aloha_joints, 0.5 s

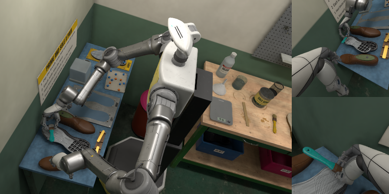R joints 53 10 -84 69 31 -27 79, 609 203 65, -21 44 -87, 91 42 -1, 22, tips 16 32 133, 26 70 135, 8 70 135, -11 46 60. L joints 7 100 -45 128 64 -27 15, 420 467 202, -15 9 -98, -83 52 18, 86, tips 10 0 134, 25 -102 136, 7 -102 136, -11 -103 131. Torso joints 891. Base. Camera 231 931 1439, -6 -64 -76, -95 -18 24
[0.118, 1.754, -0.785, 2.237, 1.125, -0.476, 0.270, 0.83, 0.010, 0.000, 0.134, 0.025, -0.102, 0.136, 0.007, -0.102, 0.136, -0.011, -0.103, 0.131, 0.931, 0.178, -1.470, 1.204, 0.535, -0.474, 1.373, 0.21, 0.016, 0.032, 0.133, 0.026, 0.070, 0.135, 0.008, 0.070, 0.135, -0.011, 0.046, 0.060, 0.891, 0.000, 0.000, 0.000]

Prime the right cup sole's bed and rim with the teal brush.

[0.118, 1.753, -0.786, 2.235, 1.128, -0.475, 0.266, 0.83, 0.010, 0.000, 0.134, 0.025, -0.102, 0.136, 0.007, -0.103, 0.136, -0.011, -0.102, 0.131, 0.945, 0.246, -1.587, 1.353, 0.580, -0.395, 1.287, 0.07, 0.014, 0.073, 0.114, 0.022, 0.047, 0.126, 0.006, 0.051, 0.127, -0.011, 0.046, 0.061, 0.891, 0.000, 0.000, 0.000]
